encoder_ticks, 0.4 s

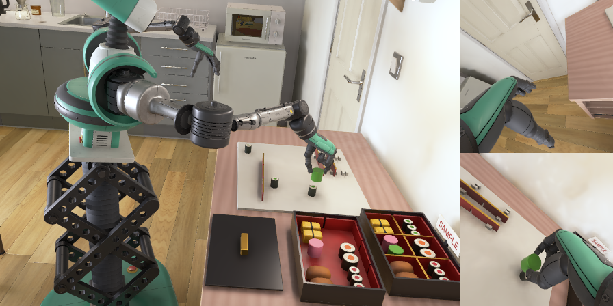R joints 96 61 -96 93 59 -61 57, 606 -330 87, 0 0 -100, 96 -28 0, 18, tips 15 24 124, 15 69 125, 7 45 63, -10 43 56, -22 42 51. L joints 65 96 -42 132 75 -75 50, 423 338 211, 0 0 -100, -98 -18 0, 96, tips 15 12 123, 21 -106 124, 4 -106 125, -13 -107 122, -28 -104 102. Torso joints 252. Base. Camera -73 -1354 689, 32 85 -43, 95 -32 7
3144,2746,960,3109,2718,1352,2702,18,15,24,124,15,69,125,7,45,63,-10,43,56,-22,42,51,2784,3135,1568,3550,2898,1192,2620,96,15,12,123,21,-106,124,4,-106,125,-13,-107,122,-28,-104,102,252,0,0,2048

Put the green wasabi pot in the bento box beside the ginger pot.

3129,2933,990,3149,2844,1443,2430,3,16,32,123,16,61,124,7,45,64,-11,42,56,-22,42,51,2783,3135,1567,3550,2897,1193,2621,96,15,12,123,21,-106,124,4,-106,125,-13,-107,122,-28,-104,102,252,0,0,2048
